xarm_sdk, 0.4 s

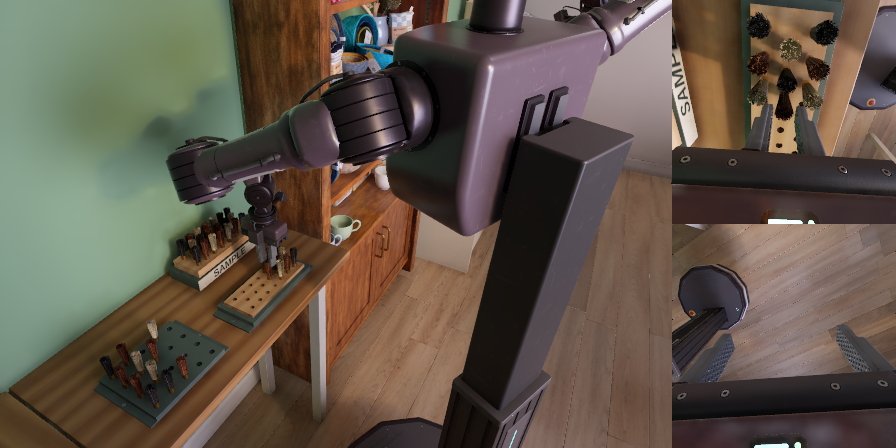R 193 -590 490, 0 0 -100, 0 -100 0, 110. L 485 173 97, 0 0 -100, -92 -39 0, 23. Base. Camera -357 597 839, 65 -51 -56, -61 -79 1
right.set_servo_cartesian([192.8, -589.9, 490.3, -179.9, 0.1, 0.0])
right.set_gripper_position(850)
left.set_servo_cartesian([484.8, 173.2, 96.9, -179.9, 0.0, -67.1])
left.set_gripper_position(178)
base.move(0.0, 0.0, 0.0)

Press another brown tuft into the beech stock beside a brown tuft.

right.set_servo_cartesian([192.1, -590.1, 490.1, -179.9, 0.2, 0.0])
left.set_servo_cartesian([463.8, 212.3, 140.8, -179.9, 0.0, -67.1])
left.set_gripper_position(224)
base.move(0.1, 0.0, 0.0)
